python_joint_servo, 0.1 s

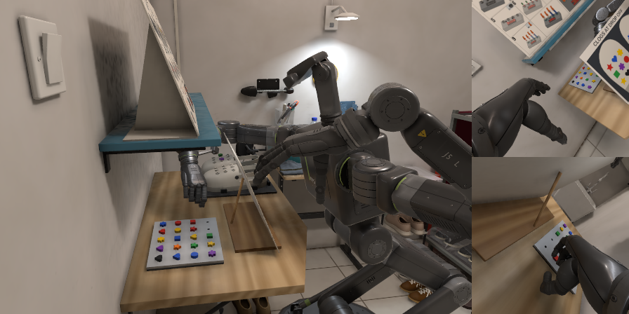R joints 103 45 -84 99 119 -65 -56, 497 -92 44, 8 8 -99, -23 97 6, 21, tips 17 21 107, 17 72 108, 6 43 74, -10 41 66, -21 39 59. L joints 96 104 -34 120 122 -76 -2, 354 363 279, 24 -14 -96, -83 48 -28, 96, tips 15 12 123, 21 -106 124, 4 -106 125, -13 -107 122, -28 -104 102. Torso joints 131. Base. Camera 569 913 514, -19 -94 -29, -98 20 -1
right.servo_j([1.793, 0.784, -1.472, 1.735, 2.069, -1.132, -0.973])
right.gripper.move(0.021)
right.move_thumb(0.017, 0.021, 0.107)
right.move_index(0.017, 0.072, 0.108)
right.move_middle(0.006, 0.043, 0.074)
right.move_ring(-0.010, 0.041, 0.066)
right.move_little(-0.021, 0.039, 0.059)
left.servo_j([1.680, 1.809, -0.593, 2.087, 2.131, -1.328, -0.027])
left.gripper.move(0.096)
left.move_thumb(0.015, 0.012, 0.123)
left.move_index(0.021, -0.106, 0.124)
left.move_middle(0.004, -0.106, 0.125)
left.move_ring(-0.013, -0.107, 0.122)
left.move_little(-0.028, -0.104, 0.102)
torso.move(0.131)
base.move(0.000, 0.000, 0.000)

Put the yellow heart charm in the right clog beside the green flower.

right.servo_j([1.795, 0.627, -1.471, 1.647, 2.071, -1.169, -1.077])
right.move_ring(-0.010, 0.041, 0.065)
right.move_little(-0.021, 0.039, 0.060)
left.servo_j([1.681, 1.810, -0.592, 2.087, 2.133, -1.329, -0.028])
